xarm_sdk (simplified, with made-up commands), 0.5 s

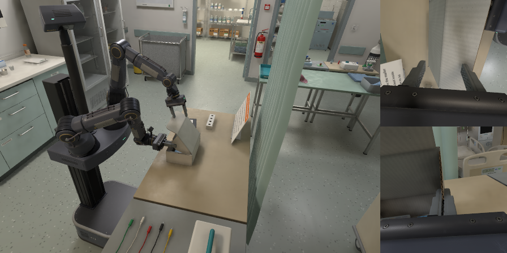R 526 70 951, 100 5 -1, 5 -100 -4, 2. L 507 197 1081, 28 2 -96, -95 -10 -28, 67. Base. Camera 946 -900 1771, -27 79 -55, 94 34 3
right.set_servo_cartesian([525.8, 69.6, 951.3, -104.1, -87.9, -72.9])
right.set_gripper_position(18)
left.set_servo_cartesian([506.8, 196.6, 1080.7, -163.7, -0.5, -84.1])
left.set_gripper_position(521)
base.move(0.0, 0.0, 0.0)

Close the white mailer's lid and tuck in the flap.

right.set_servo_cartesian([526.8, 69.3, 951.6, -118.3, -87.4, -59.1])
right.set_gripper_position(141)
left.set_servo_cartesian([502.3, 195.5, 1023.6, -164.1, -0.4, -84.1])
left.set_gripper_position(526)
